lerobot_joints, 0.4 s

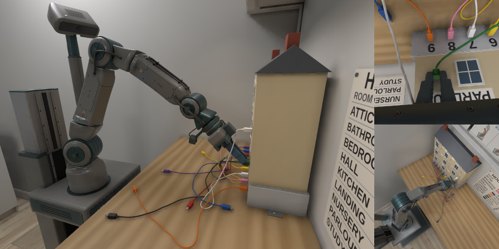R joints -20 17 -19 108 15 11 -10, 668 35 1011, 70 1 -71, 0 100 1, 11. Torso joints 435. Base. Camera 680 -521 1268, -31 91 -26, 95 32 -2
{"j1.pos": -19.9, "j2.pos": 17.1, "j3.pos": -18.7, "j4.pos": 108.5, "j5.pos": 15.3, "j6.pos": 11.1, "j7.pos": -9.8, "grip.pos": 10, "t1.pos": 434.9, "forward.pos": 0.0, "left.pos": 0.0, "turn_left.pos": 0.0}

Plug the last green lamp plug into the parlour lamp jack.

{"j1.pos": -20.2, "j2.pos": 16.7, "j3.pos": -19.0, "j4.pos": 108.8, "j5.pos": 15.1, "j6.pos": 11.3, "j7.pos": -9.7, "grip.pos": 0, "t1.pos": 434.9, "forward.pos": 0.0, "left.pos": 0.0, "turn_left.pos": 0.0}
